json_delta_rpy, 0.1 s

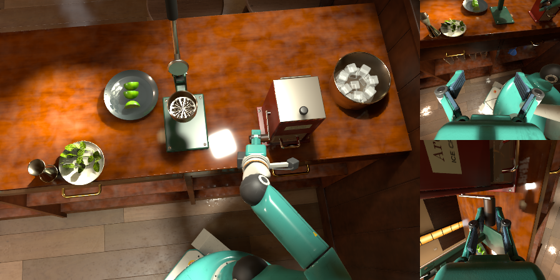R 283 -485 1105, 36 -63 -69, -49 50 -71, 22. L 321 54 1172, 36 -73 -58, -87 -49 7, 96. Camera 206 -161 2132, 16 -23 -96, -78 -63 2

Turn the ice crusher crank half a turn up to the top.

{"right": {"position": {"x": 0.8, "y": -1.9, "z": 12.6}, "rotation": {"roll": -0.2, "pitch": -0.1, "yaw": -0.4}, "grip": 0.19}}
